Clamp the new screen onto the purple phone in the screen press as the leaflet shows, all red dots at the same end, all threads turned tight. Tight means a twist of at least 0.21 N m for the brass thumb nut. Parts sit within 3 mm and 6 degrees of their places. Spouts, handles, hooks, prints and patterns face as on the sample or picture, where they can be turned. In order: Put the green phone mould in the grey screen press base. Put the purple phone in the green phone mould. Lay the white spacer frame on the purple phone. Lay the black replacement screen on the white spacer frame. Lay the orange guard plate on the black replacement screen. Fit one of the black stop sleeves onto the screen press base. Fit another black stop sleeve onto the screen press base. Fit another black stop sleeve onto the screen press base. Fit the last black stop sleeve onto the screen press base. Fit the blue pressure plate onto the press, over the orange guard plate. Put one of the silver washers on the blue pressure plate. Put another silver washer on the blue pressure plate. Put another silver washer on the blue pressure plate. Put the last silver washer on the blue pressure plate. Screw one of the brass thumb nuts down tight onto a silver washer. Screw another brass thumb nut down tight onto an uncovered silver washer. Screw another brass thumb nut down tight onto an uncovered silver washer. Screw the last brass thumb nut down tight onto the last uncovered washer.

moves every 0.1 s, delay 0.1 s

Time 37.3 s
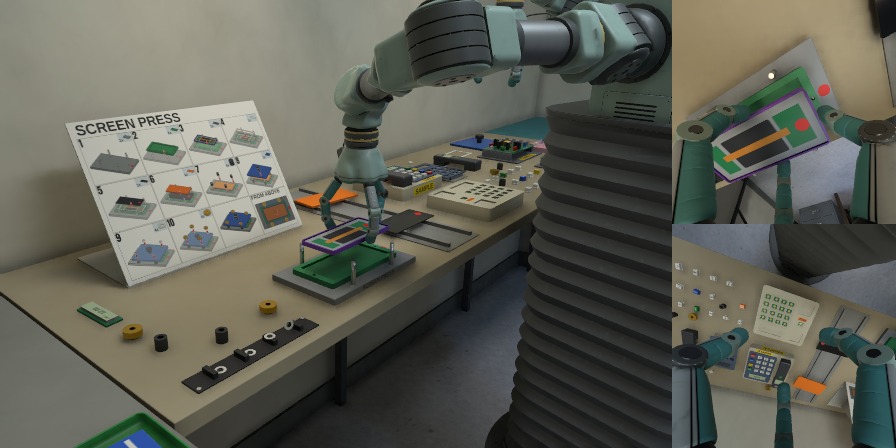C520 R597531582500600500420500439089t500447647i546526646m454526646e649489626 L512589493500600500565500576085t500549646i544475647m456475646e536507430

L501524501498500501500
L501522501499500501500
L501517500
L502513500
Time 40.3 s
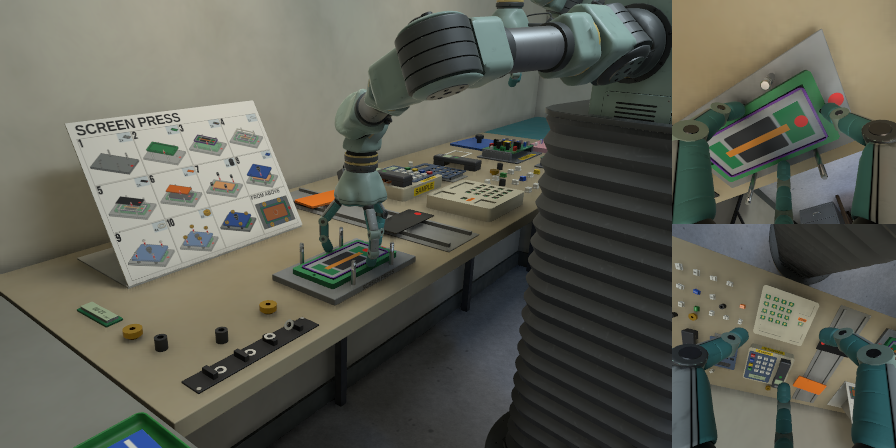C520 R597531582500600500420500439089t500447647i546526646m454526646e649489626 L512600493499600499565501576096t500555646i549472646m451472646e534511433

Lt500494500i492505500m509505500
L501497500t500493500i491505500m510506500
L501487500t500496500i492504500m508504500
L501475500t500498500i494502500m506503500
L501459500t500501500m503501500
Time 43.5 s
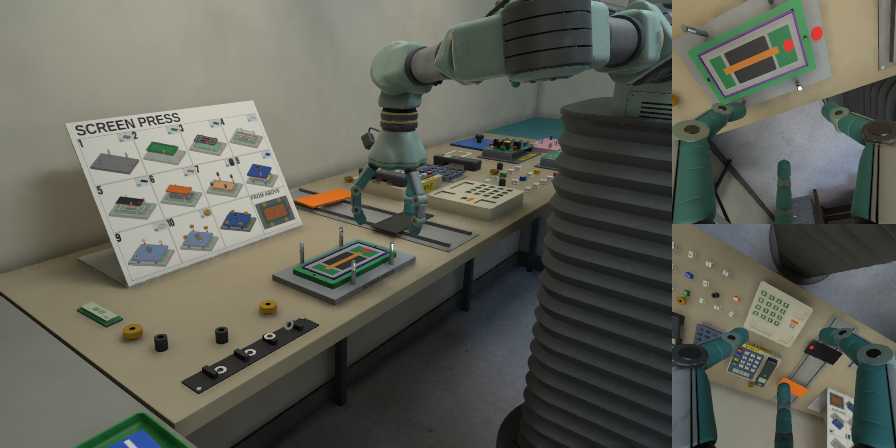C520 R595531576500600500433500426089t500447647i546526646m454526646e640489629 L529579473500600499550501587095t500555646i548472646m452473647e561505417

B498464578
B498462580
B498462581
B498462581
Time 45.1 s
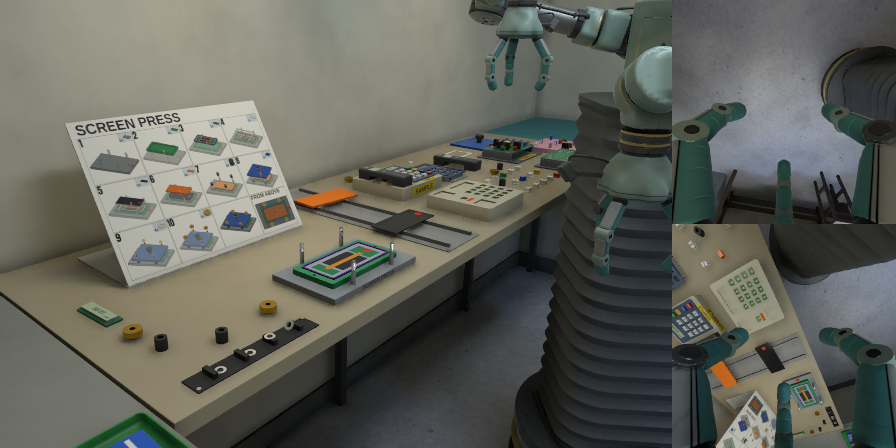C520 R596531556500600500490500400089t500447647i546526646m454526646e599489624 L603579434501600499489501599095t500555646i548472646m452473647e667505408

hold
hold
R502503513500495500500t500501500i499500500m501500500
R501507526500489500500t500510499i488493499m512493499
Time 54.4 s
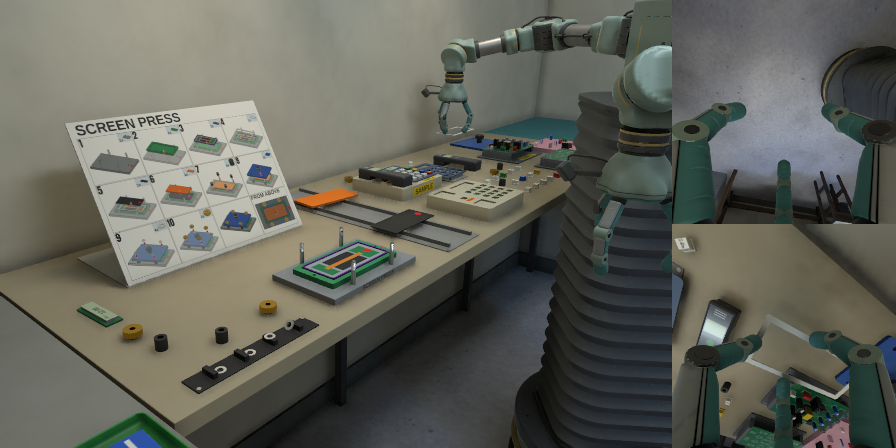C520 R598584718500600500561500579064t500463646i537519646m462521646e663509696 L603579434501600499489502599095t500555646i548472646m452473647e666505408

B511516500
B518525500
B523533501
B528541501
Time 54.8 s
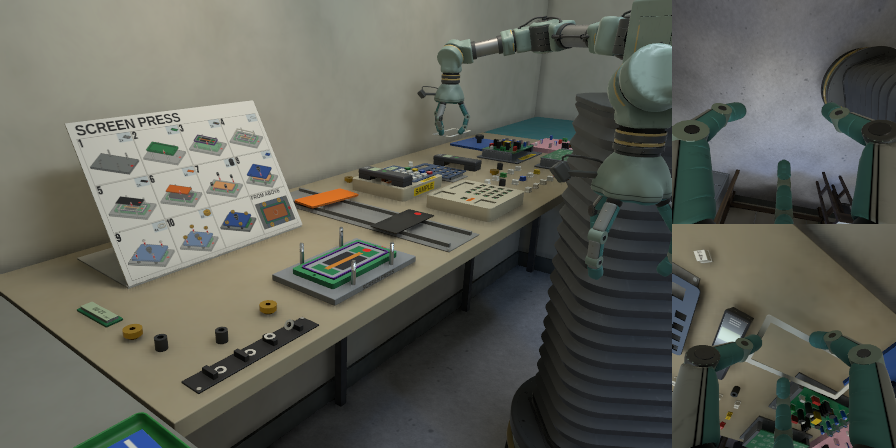C520 R590584709500600500561500579064t500463646i537519646m462521646e655509687 L596579426500600498489502599095t500555646i548472646m452473647e659505400

R500497497 B532546501
B536551500
B538555501
B539557501
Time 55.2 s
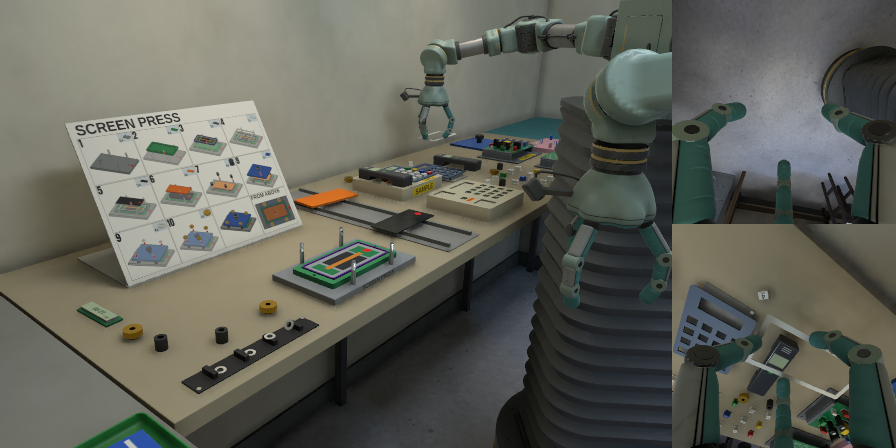C520 R576584692500600500561500579064t500463646i537519646m462521646e643509673 L581579408501600498489502599095t500555646i548472646m452473647e647505386

B540558501
B540557500
B538556501
B536552501
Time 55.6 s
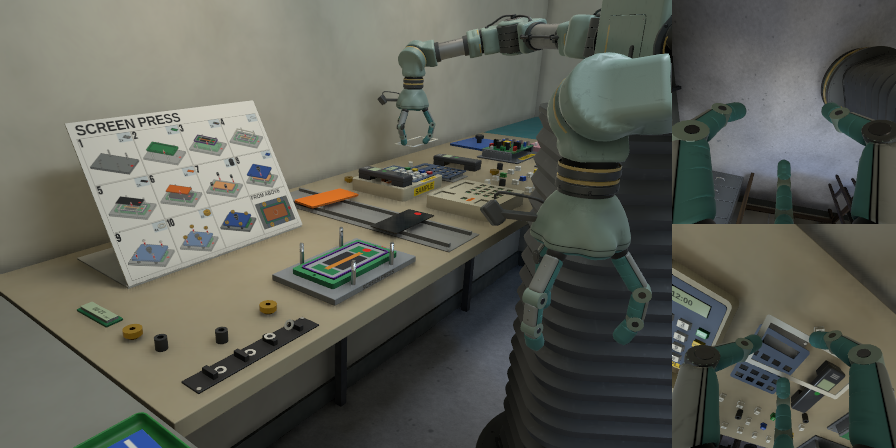C520 R556584669500600501561500579064t500463646i537519646m462521646e624509650 L563579385501600499488501599095t500555646i548472646m452473647e629505363

B533548501
B529542500
B525536500
B520528500
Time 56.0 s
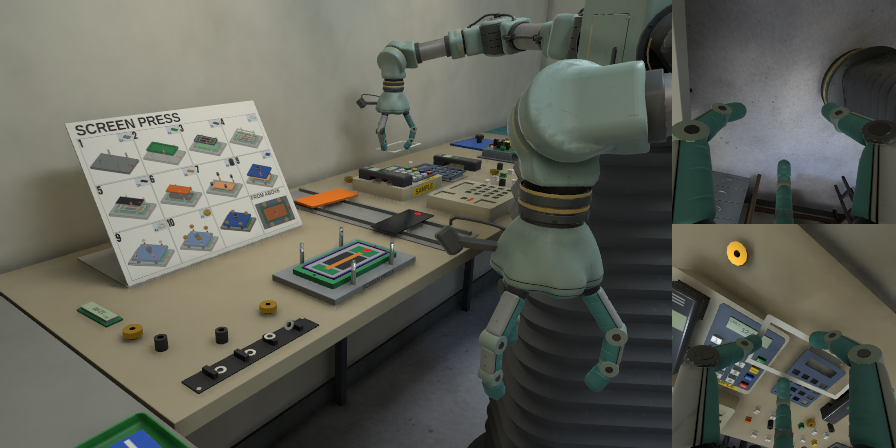C520 R541584650500600501561499579064t500463646i537519646m462521646e608509631 L548579367501600499488501599095t500555646i548472646m452473647e613504344

B514520501
B507511500
hold
hold
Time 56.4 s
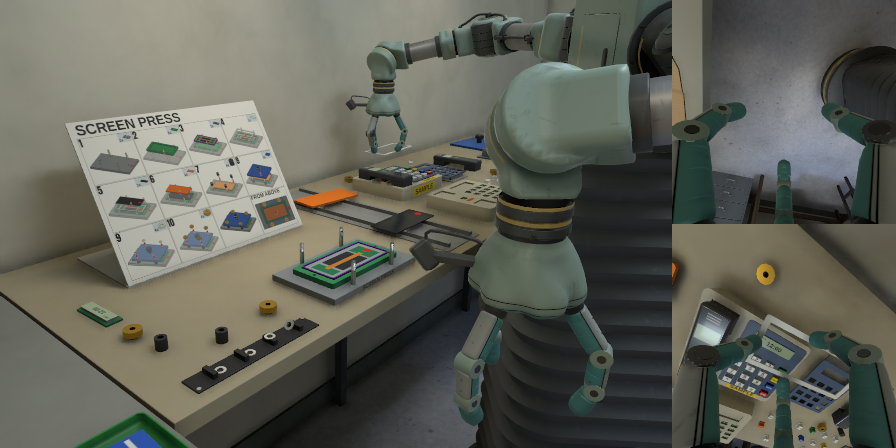C520 R535584643500600501561499579064t500463646i537519646m462521646e601509623 L542579360501600499488501599095t500555646i548472646m452473647e606504335

hold
hold
R498498498500500500500
hold
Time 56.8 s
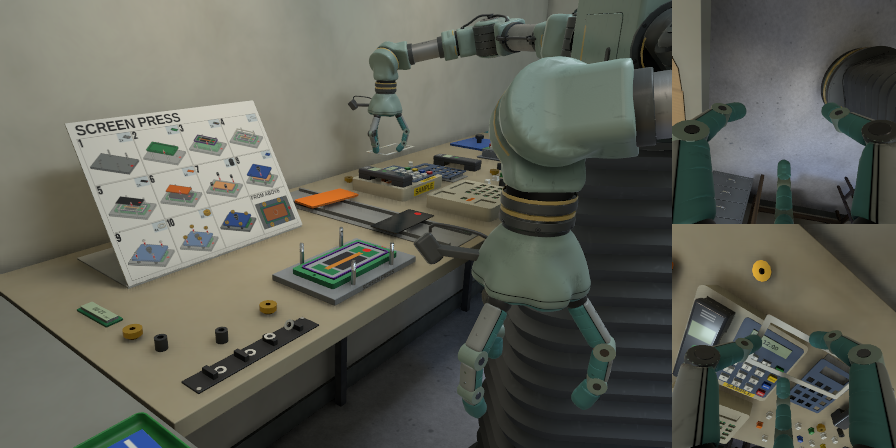C520 R536584644500600500561500579064t500463646i537519646m462521646e601509623 L542579361501600498488502599095t500555646i548472646m452473647e606505335

hold
R502499500
hold
hold
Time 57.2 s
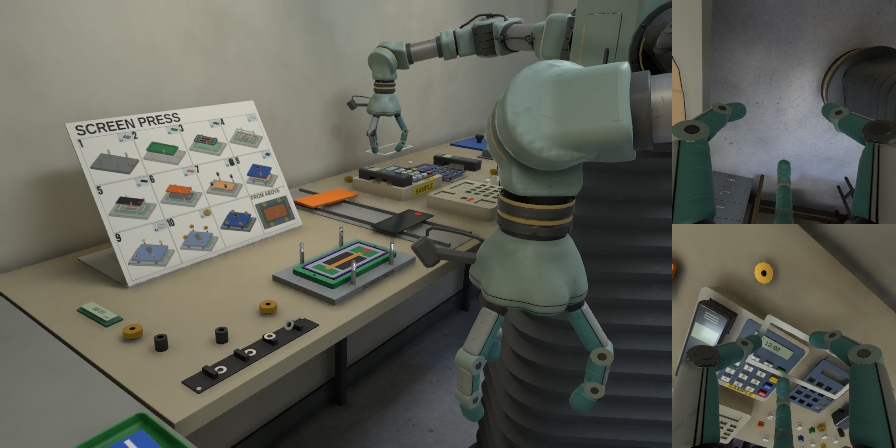C520 R535584644500600500561500579064t500463646i537519646m462521646e601509623 L542579360501600499488501599095t500555646i548472646m452473647e606505335

hold
hold
R499498488
R496498475
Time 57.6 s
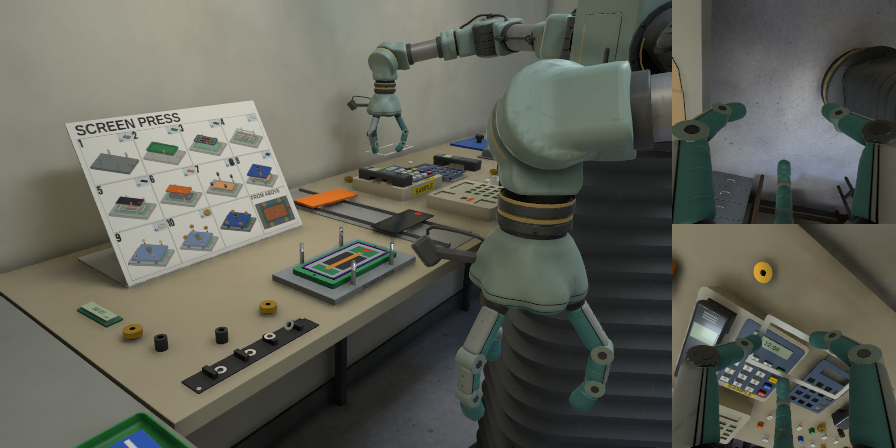C520 R535584644500600500561500579064t500463646i537519646m462521646e601509623 L542579361501600499488502599095t500555646i548472646m452473647e606505335

R492498458
R490499444500501500500
R488499434
R487499429
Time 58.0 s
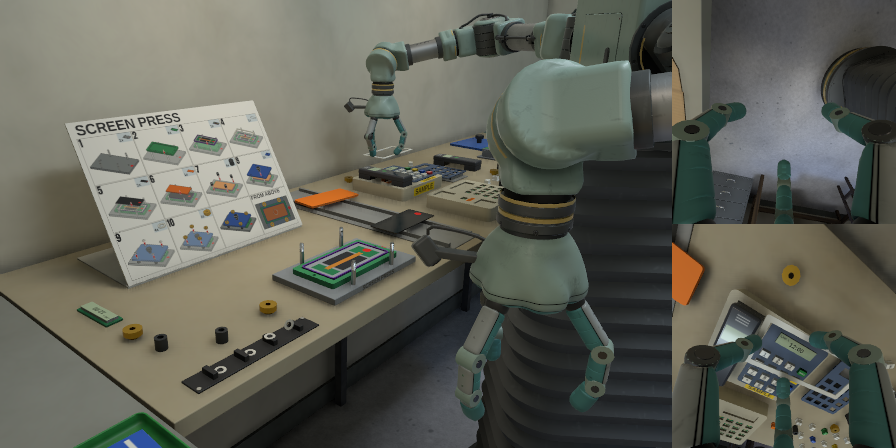C520 R533584631500600501561500579064t500463646i537519646m462521646e601509623 L542579361501600499488502599095t500555646i548472646m452473647e606505335

R486498428
R486498427
R487499428
R486499427499501500500
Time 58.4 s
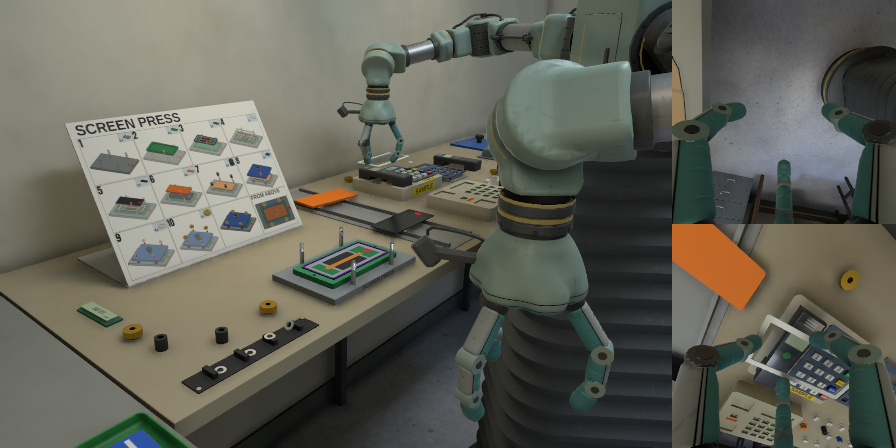C520 R528584609500600501562499579064t500463646i537519646m462521646e596509621 L542579360501600499488501599095t500555646i548472646m452473647e606505335

R486499428e463499486
R486499428e460499482
R487499428e458499478
R487499428
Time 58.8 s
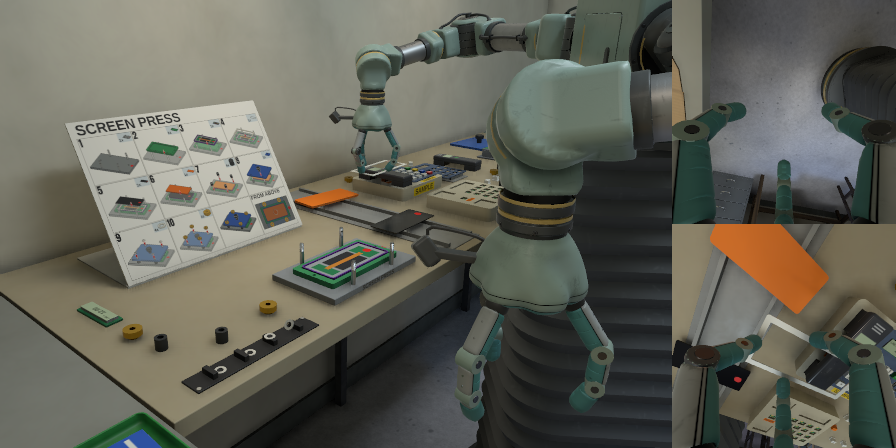C520 R523584586500600500562500578064t500463646i537519646m462521646e586509617 L542579360501600499488501599095t500555646i548472646m452473647e606505335

R487499428500501500500
R486499428
R486499428
R486499427
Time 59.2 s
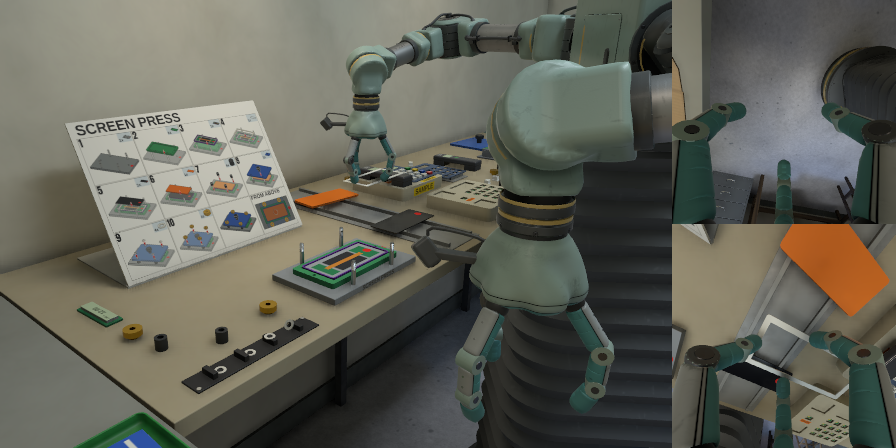C520 R517584560500600501563499578064t500463646i537519646m462521646e568510606 L542579360501600499488501599095t500555646i548472646m452473647e606505335

R487498428
R487499428499501501500
R487499428
R487499428
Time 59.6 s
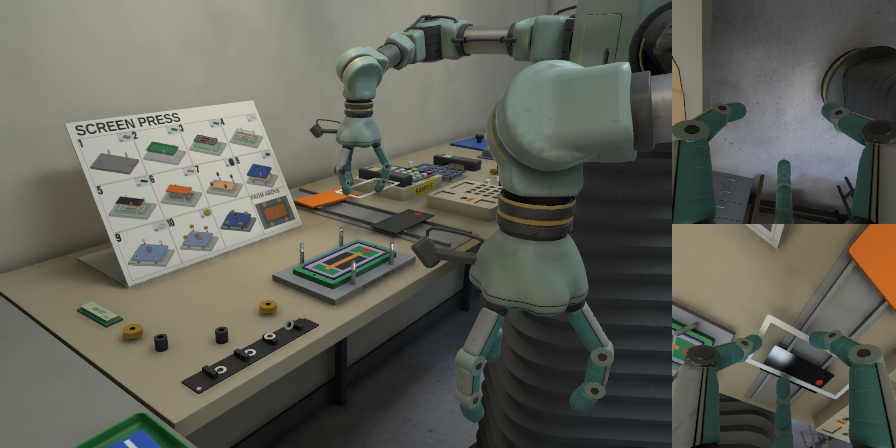C520 R512584538500600500564500577064t500463646i537519646m462521646e554511593 L542579360501600499488501599095t500555646i548472646m452473647e606505335

R486499428
R486498428
R486499428
R487499429500501500500
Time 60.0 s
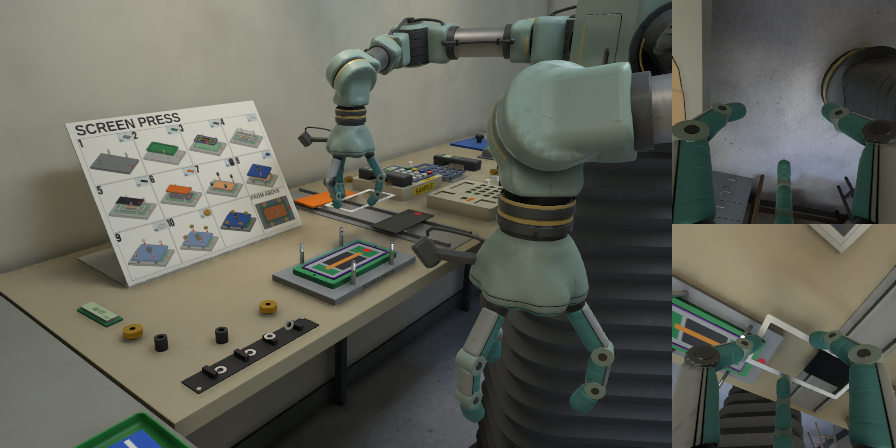C520 R508584518500600500564500577064t500463646i537519646m462521646e545512580 L542579360501600499488501599095t500555646i548472646m452473647e606505335

R487499429
R487499429
R487500430
R488502435
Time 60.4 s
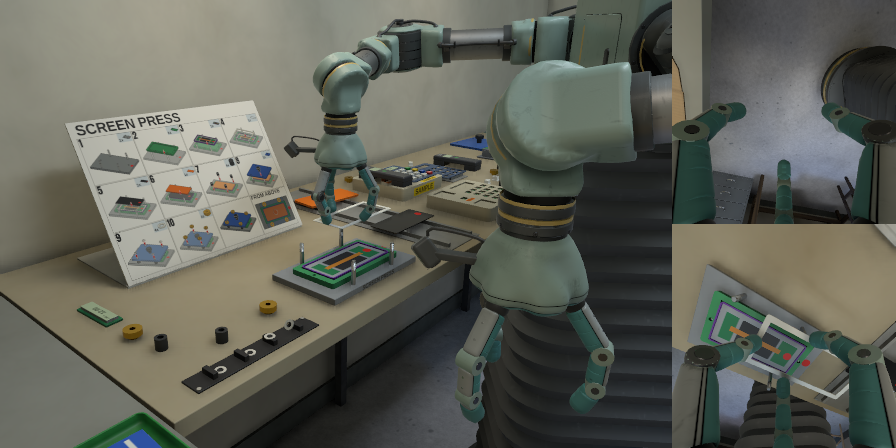C520 R503584495500600501564499576064t500463646i537519646m462521646e537513559 L542579360501600499488501599095t500555646i548472646m452473647e606505335

R492510451
R495516469
R498515486499501501500
hold
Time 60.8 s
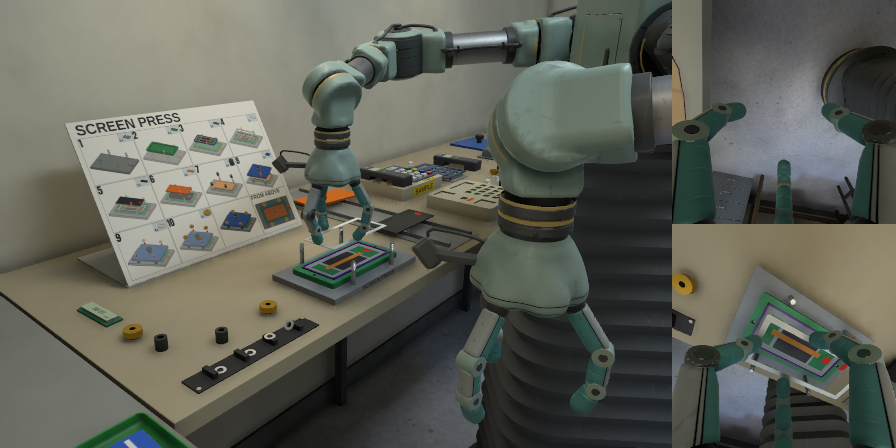C520 R500588479500600501564499576064t500463646i537519646m462521646e534516541 L542579360501600499488501599095t500555646i548472646m452473647e606505335

hold
hold
hold
hold
hold
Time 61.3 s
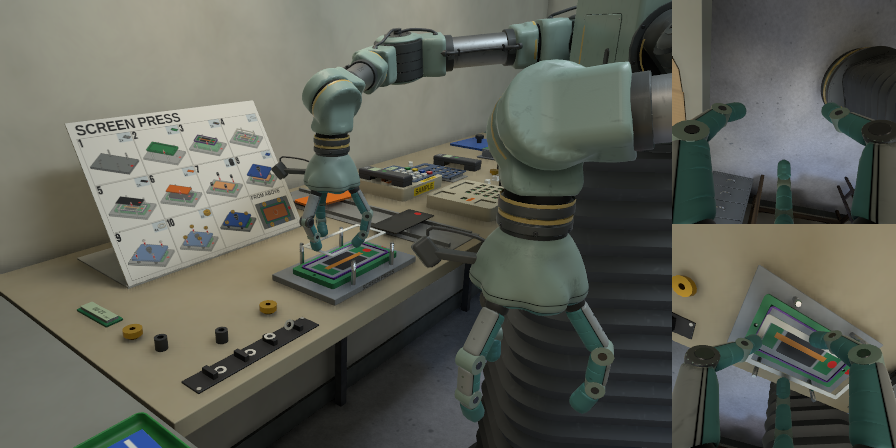C520 R500589479500600500565500576064t500463646i537519646m462521646e534518540 L542579360501600499488501599095t500555646i548472646m452473647e606505335

R502499502
hold
hold
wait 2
R502508501
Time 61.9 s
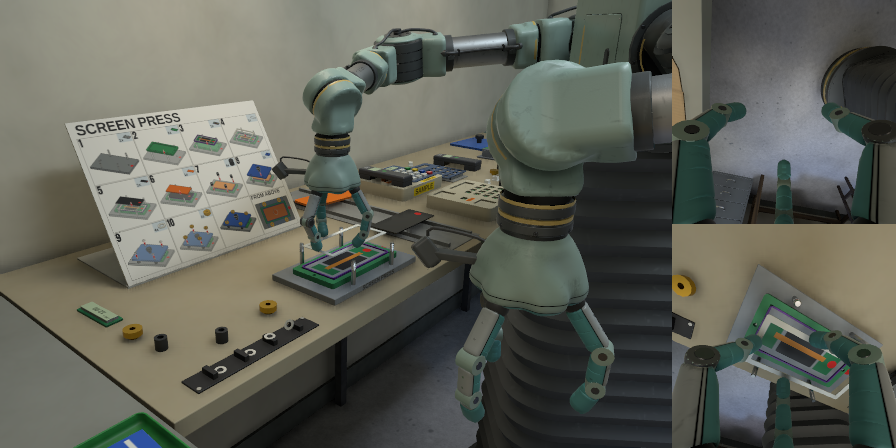C520 R500589479500600500565500576064t500463646i537519646m462521646e534518540 L542579360501600499488501599095t500555646i548472646m452473647e606505335

R503516501
R504521501
R503520501
R502516501500501500500
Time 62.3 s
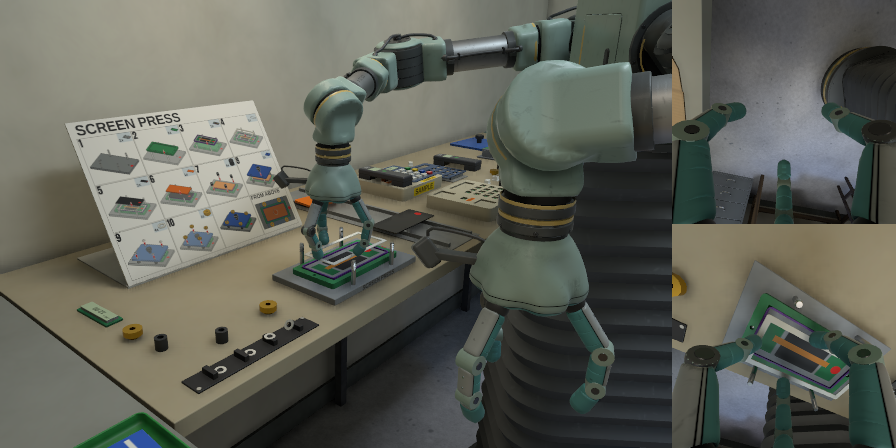C520 R501595479500600500565500576064t500463646i537519646m462521646e534521540 L542579360501600499488501599095t500555646i548472646m452473647e606505335

R501512501
R501507501
R501503501500500500500
hold
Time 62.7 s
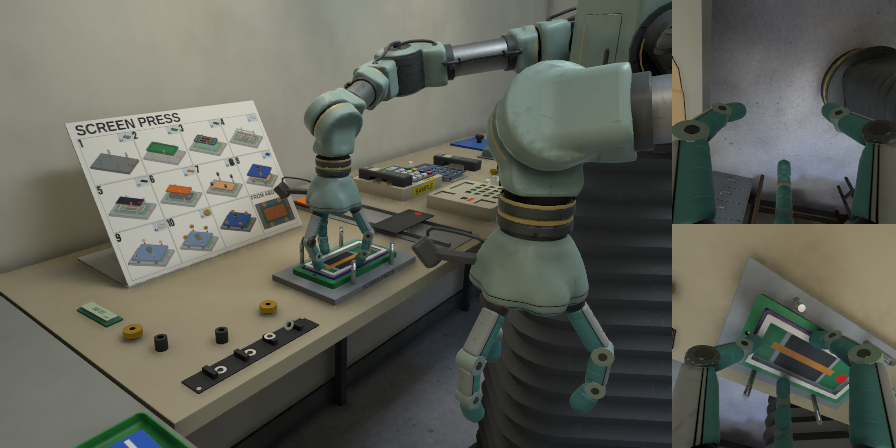C520 R501598479500600500566500575064t500463646i537519646m462521646e534523539 L542579360501600499488501599095t500555646i548472646m452473647e606505335

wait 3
Rt500497500i498501500m502500500
Rt500491500i503503500m498502500
Rt500488500i506505500m495504500
Rt500490500i507505500m494504500
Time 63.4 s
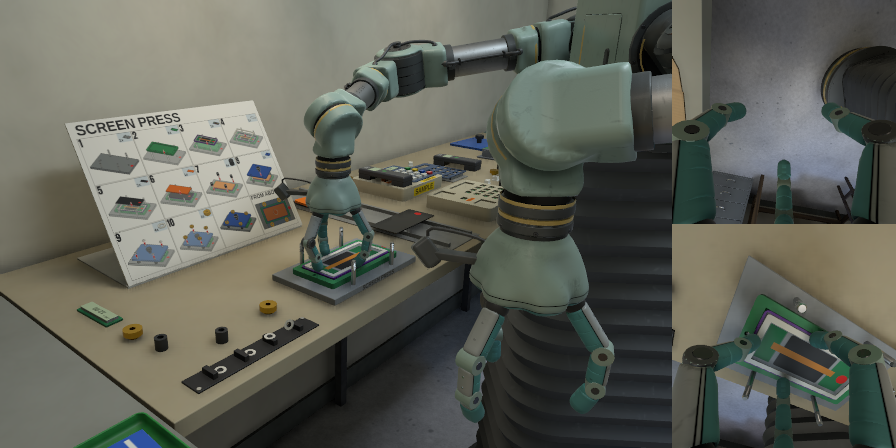C520 R501599479500600500565500576067t500460646i537520647m462521646e534524539 L542579360501600499488501599095t500555646i548472646m452473647e606505335

Rm496503500
hold
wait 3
Rt500505500i496498500m504497500
hold
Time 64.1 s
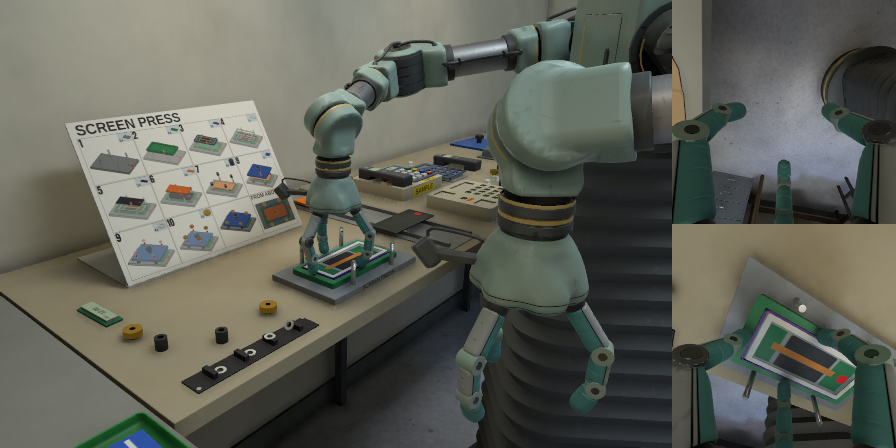C520 R501599479500600500565500576083t500450646i543525647m457525646e534524539 L542579360501600499488501599095t500555646i548472646m452473647e606505335

Rt500505500i496497500m504498500
Rt500505500i496497500m504498500
Ri496497500m504498500
Rt500501500i498499500m502499500
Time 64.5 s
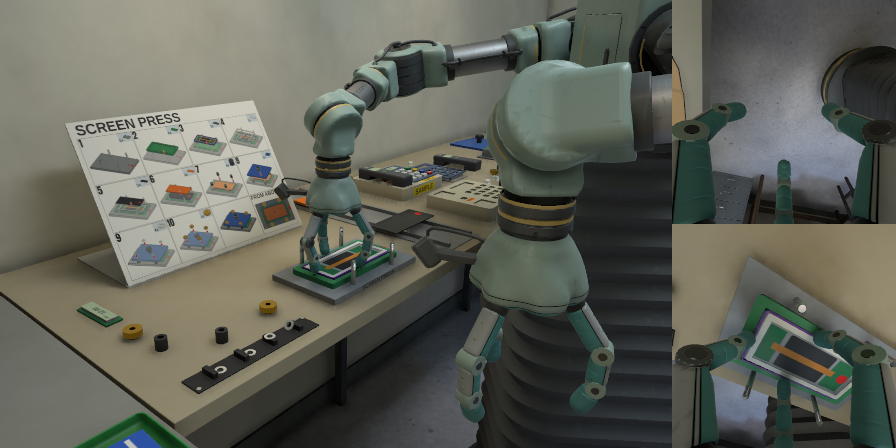C520 R501599479500600500565500576073t500456646i539522647m461522647e534524539 L542579360501600499488501599095t500555646i548472646m452473647e606505335

Rt500502500i497499500m503498500
Rm502499500
Rt500502500i497498500m503498500
Ri497498500m503499500
Ri499500500m500501500
Ri501501500m499501500
Ri501501500
Rm499500500
hold
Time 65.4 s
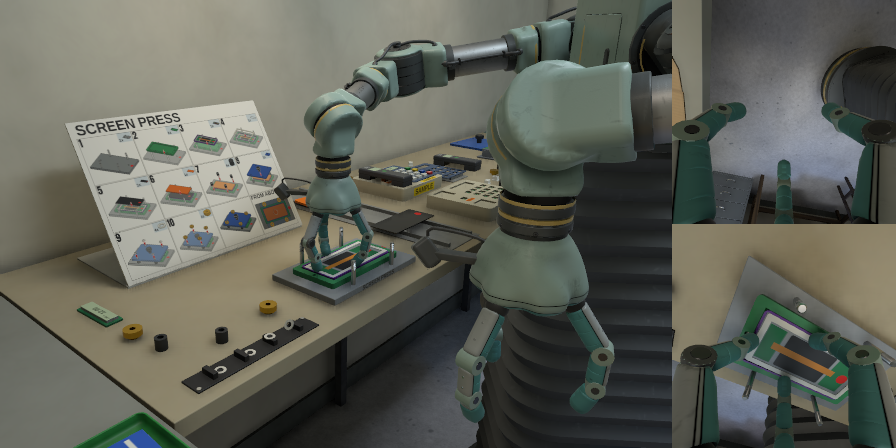C520 R501599479500600500565500576064t500460646i535520647m465520647e534524539 L542579360501600499488501599095t500555646i548472646m452473647e606505335

hold
Rt500491500i508504500m493504500
Rt500489500i509505500m491505500
Ri508505500
Ri505503500
Ri502501500
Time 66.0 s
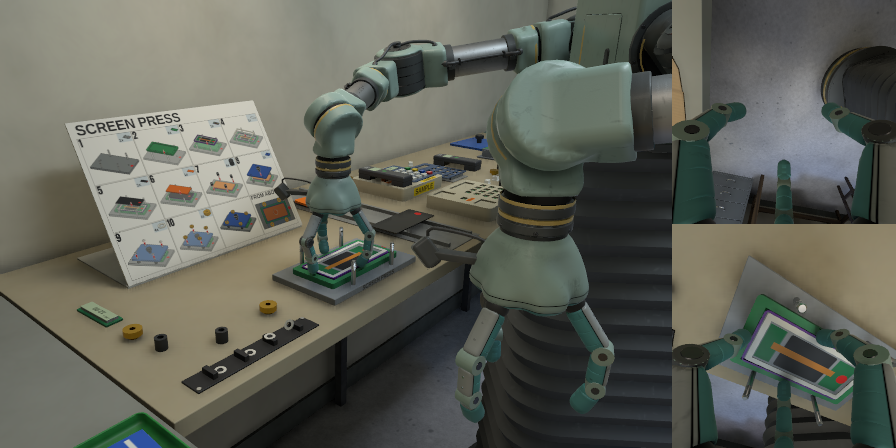C520 R501599479500600500565500576083t500450646i543525647m457525647e534524539 L542579360501600499488501599095t500555646i548472646m452473647e606505335

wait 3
R501498501t500509500i493496500m507496500
R502496502t500512500i490494500m510494500
R504496505t500512500i490494500m510494500
R507496508t500502500i497498500m503498500
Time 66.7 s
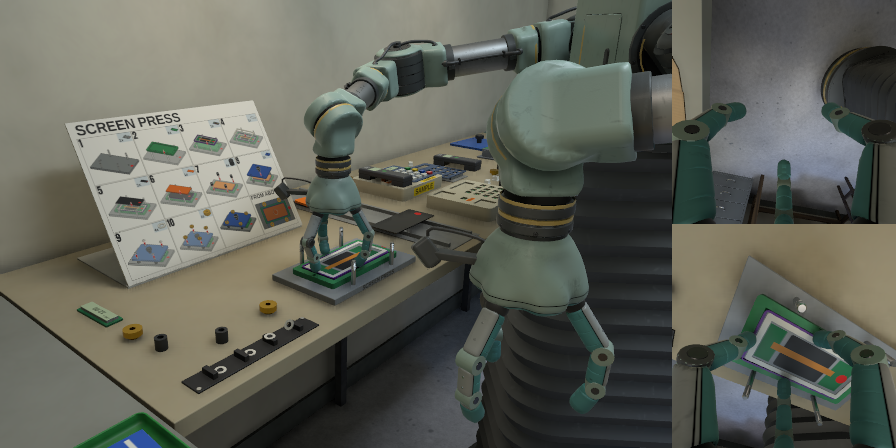C520 R501598479500600500565500576065t500460646i536521647m465520647e534523540 L542579360501600499488501599095t500555646i548472646m452473647e606505335

R510497511t500502500i497498499m503498499
R511498512m502499500
R511498512t500503500i497498500m503498500
R510498511i498499500m501499500
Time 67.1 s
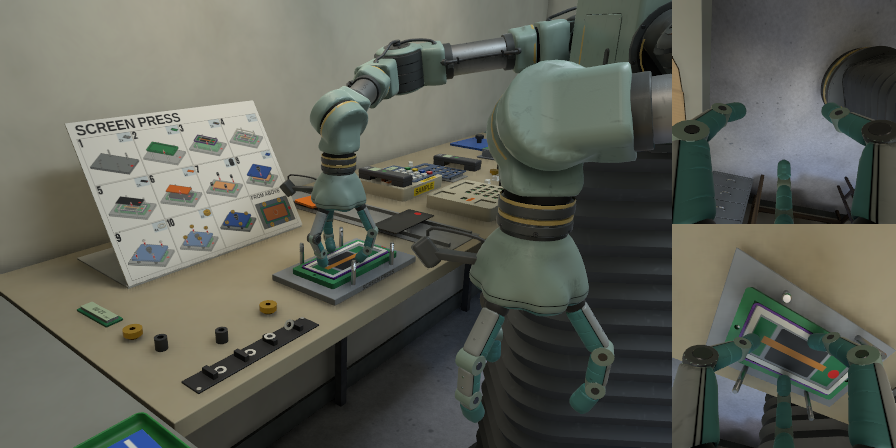C520 R504598483500600500566500575060t500462646i533519646m467519646e535523544 L542579360501600499488501599095t500555646i548472646m452473647e606505335

R508498509t500502500i497499500m503499500
R506499507t500501500i500500501m500501500
R504500504m500501500
R503502502i501500500m499500500
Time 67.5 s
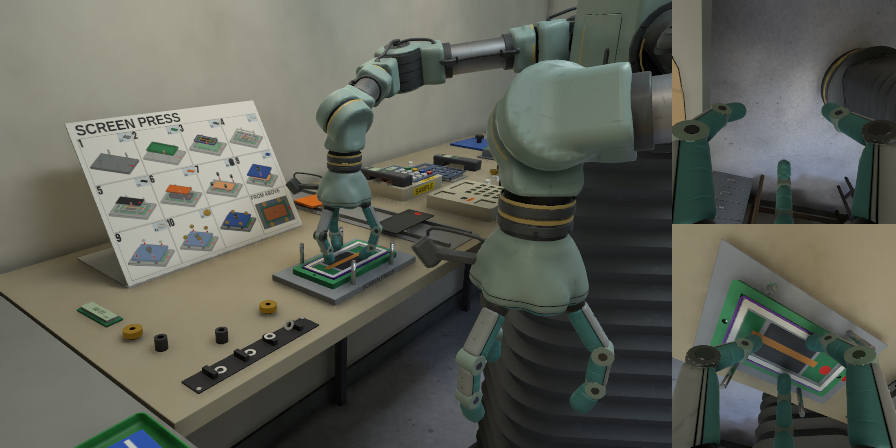C520 R505598485500600500566500576057t500463646i532519647m469519646e535523547 L542579360501600499488501599095t500555646i548472646m452473647e606505335

R502502501
R501502501
hold
R500500500
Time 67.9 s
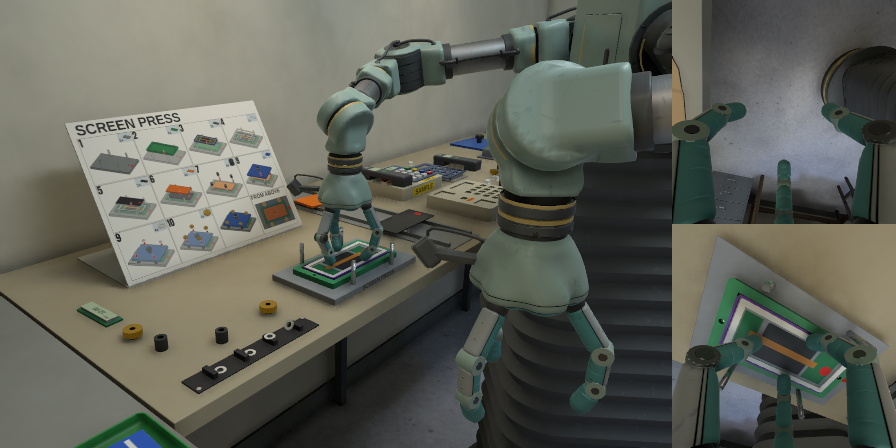C520 R505599485500600500566500576057t500463646i532518646m468518646e535523547 L542579360501600499488501599095t500555646i548472646m452473647e606505335

R500499499
R499499498
R499499498
R499499498
